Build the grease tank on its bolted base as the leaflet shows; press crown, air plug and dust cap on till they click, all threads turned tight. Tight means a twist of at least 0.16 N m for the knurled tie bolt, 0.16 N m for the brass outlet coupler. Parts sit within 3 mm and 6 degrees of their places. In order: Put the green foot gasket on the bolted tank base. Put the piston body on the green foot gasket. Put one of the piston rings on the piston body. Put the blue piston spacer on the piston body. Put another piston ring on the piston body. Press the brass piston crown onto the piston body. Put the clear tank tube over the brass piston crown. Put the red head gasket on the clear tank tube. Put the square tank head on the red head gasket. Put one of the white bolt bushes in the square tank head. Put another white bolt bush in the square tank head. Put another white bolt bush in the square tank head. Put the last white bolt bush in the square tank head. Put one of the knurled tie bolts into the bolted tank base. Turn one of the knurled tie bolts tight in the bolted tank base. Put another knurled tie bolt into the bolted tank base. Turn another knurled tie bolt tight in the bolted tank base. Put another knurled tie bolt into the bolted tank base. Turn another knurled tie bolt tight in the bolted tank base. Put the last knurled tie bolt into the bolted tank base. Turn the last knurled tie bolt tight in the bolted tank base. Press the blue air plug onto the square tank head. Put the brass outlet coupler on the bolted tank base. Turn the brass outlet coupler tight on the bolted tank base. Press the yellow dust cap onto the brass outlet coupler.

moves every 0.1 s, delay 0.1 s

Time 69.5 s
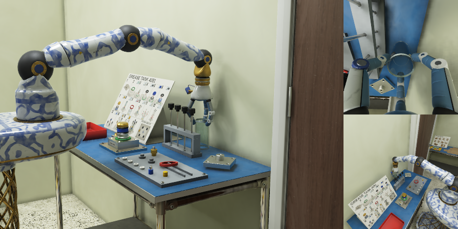C511 R533593693501600501599498513051t500467646i530517646m471516646e463511655

R500454500
R500450500
R500447500500500500500
R499447499501500498500
R496449499502500497500
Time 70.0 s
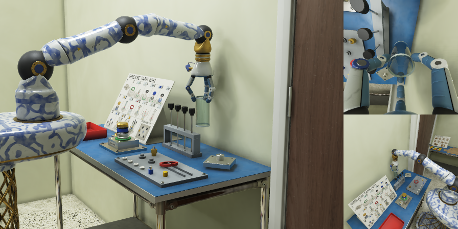C511 R533571693502600501599498513051t500467646i530517646m471516646e461504654

R491449500
R480458502
R465471503498499503500
R454485503497499504500
R450498503e467457489
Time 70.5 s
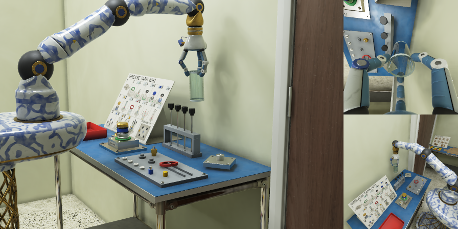C511 R524544694503600502599496514051t500467646i530517646m471516646e452487651

R448506502
R448508502
R448509504
R449508503
R448508502
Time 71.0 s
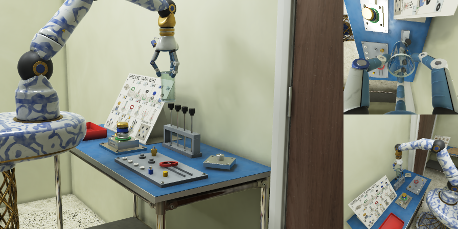C511 R496547695502600501599497514051t500467646i530517646m471516646e433466645

R448508502
R449509503
R448510503
R451515502
R457522502
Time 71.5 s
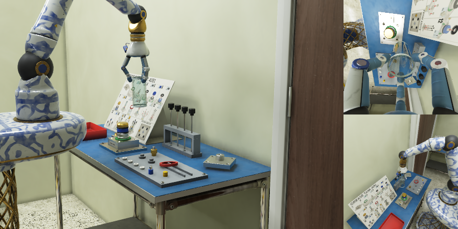C511 R467552697502600502599498514051t500467646i530517646m471516646e417457640

R469525502499500501500
R484522501
R494516500
hold
hold
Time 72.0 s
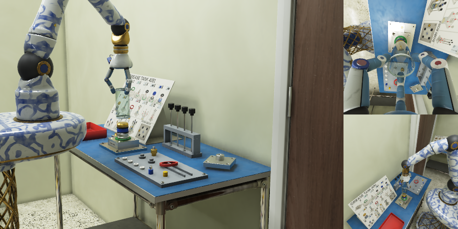C511 R453564698502600501599498514051t500467646i530517646m471516646e413457642

hold
hold
R500505499
R500509498
R500509499
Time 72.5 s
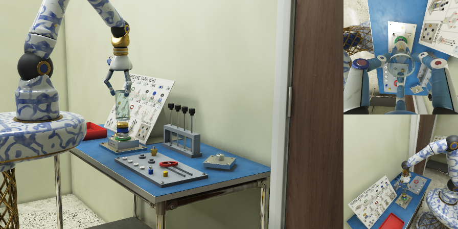C511 R452566698501600501599499514051t500467646i530517646m471516646e414457642

R500507499
R500506500
R500506500
hold
hold
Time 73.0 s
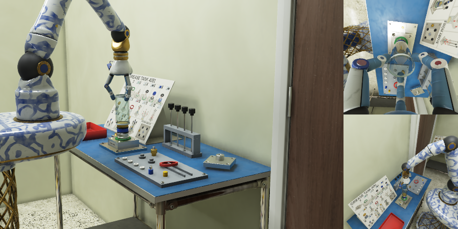C511 R452570697501600501599499514051t500467646i530517646m471516646e416458644

hold
R500506500
R500512500
R500517499
R500520499
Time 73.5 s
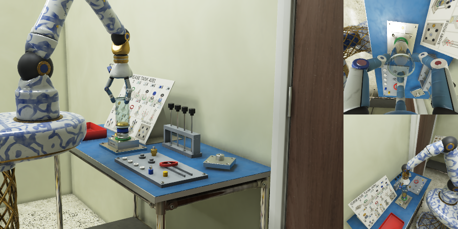C511 R453574698501600501599499514051t500467646i530517646m471516646e417459645

R500520500
R500519500t500521492m527485488
R500515499
R500511499
R500506499
